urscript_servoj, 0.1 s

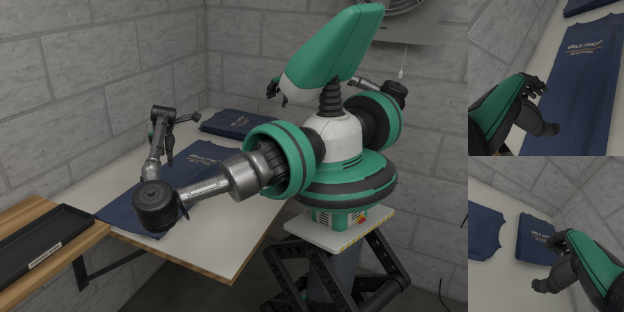R joints 90 76 -62 121 -115 73 -134, 532 -277 1047, 17 0 -98, 98 0 17, 69, tips 15 5 124, 21 89 125, 4 89 125, -13 89 122, -27 88 109. L joints 52 72 -30 120 74 -73 19, 499 268 969, 0 -1 -100, -94 35 0, 69, tips 15 -5 125, 21 -89 125, 4 -89 125, -13 -89 121, -27 -91 109. Torso joints 208. Base. Camera -499 797 1563, 68 -56 -47, -63 -78 1
servoj([1.5724, 1.3195, -1.0853, 2.1124, -2.0124, 1.2774, -2.3427]) # right
rq_move(72) # right
set_thumb([0.015, 0.005, 0.124]) # right
set_index([0.021, 0.089, 0.125]) # right
set_middle([0.004, 0.089, 0.125]) # right
set_ring([-0.013, 0.089, 0.122]) # right
set_little([-0.027, 0.088, 0.109]) # right
servoj([0.9061, 1.2644, -0.5247, 2.0886, 1.2832, -1.2711, 0.3356]) # left
rq_move(71) # left
set_thumb([0.015, -0.005, 0.125]) # left
set_index([0.021, -0.089, 0.125]) # left
set_middle([0.004, -0.089, 0.125]) # left
set_ring([-0.013, -0.089, 0.121]) # left
set_little([-0.027, -0.091, 0.109]) # left
set_torso([0.208])
set_base([0.000, 0.000, 0.0000])

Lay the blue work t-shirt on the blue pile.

servoj([1.5719, 1.3182, -1.0862, 2.1090, -2.0124, 1.2766, -2.3448]) # right
rq_move(71) # right
set_little([-0.027, 0.091, 0.109]) # right
servoj([0.9071, 1.2612, -0.5261, 2.0884, 1.2809, -1.2721, 0.3368]) # left
set_middle([0.004, -0.090, 0.125]) # left
set_base([-0.001, 0.003, -0.0270])
